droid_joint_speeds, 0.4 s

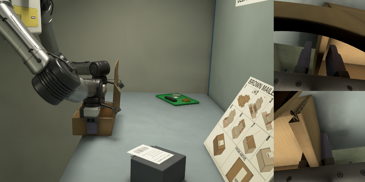R joints 44 16 -96 97 -137 79 -95, 327 6 843, 0 0 -100, 6 -100 0, 10. L joints -3 33 -28 118 27 -97 40, 317 237 884, 0 1 -100, 5 -100 0, 30. Torso joints 508. Base. Camera 548 -1072 1253, -4 97 -22, 100 5 2

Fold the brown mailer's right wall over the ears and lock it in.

[0.00, 0.00, 0.00, 0.00, 0.00, 0.00, 0.00, 1.00, -0.38, 0.42, 0.43, 0.52, 0.34, -0.07, 0.05, 0.68, 0.001, 0.000, 0.000, 0.000]
